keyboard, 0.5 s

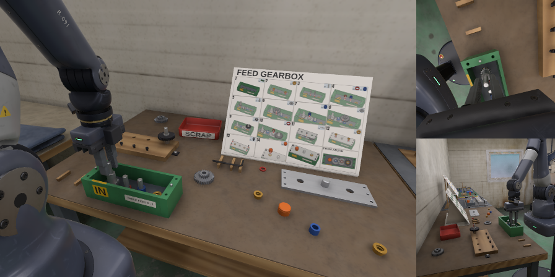R -237 315 422, 0 100 0, 28 0 96, 21. Base. Camera 394, 1 48 88, 100 -2 0

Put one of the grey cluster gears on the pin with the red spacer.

> d27 r33 w7
